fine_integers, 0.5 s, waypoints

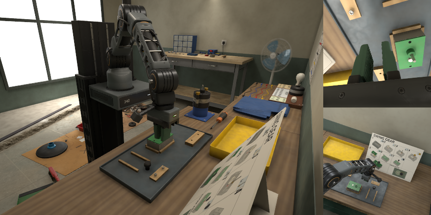R 565 -199 110, 0 0 -100, -100 -2 0, 18. Base. Camera 932 -618 432, -62 69 -37, 74 67 2
56509,-19854,11006,-22465,21914,-2,1777,0,0,0

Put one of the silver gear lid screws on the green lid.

61027,-23539,7453,-29143,11669,-125,1777,9,-1,2
